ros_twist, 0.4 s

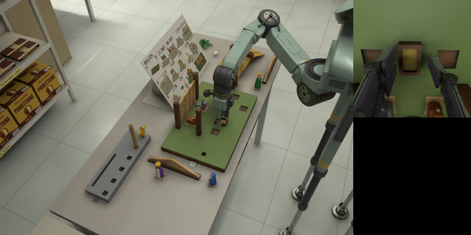R 560 154 67, 1 0 -100, -1 100 0, 48. Base. Camera 247 1063 1142, 34 -58 -74, -89 -44 -7

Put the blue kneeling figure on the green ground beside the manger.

twist: {linear: {x: -0.075, y: 0.177, z: 0.076}, angular: {x: 0.02, y: -0.04, z: 0.03}}
gripper: {position: 0.048}
cmd_vel: {linear: {x: 0.000, y: 0.000}, angular: {z: 0.000}}
